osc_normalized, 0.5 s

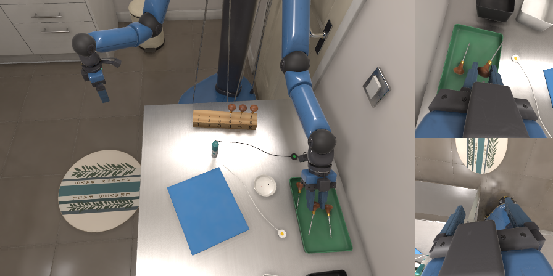R 586 -347 887, 5 -1 -100, -71 -71 -3, 94. L 723 547 880, 57 31 -76, 45 -89 -2, 29. Base. Camera 1092 290 1757, -46 -16 -87, -37 93 2

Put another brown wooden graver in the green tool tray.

[0.000, 0.000, 0.000, 0.000, 0.000, 0.000, -1.00, 0.036, 0.077, -0.070, -0.031, -0.020, 0.038, 1.00, 0.000, 0.000, 0.000]
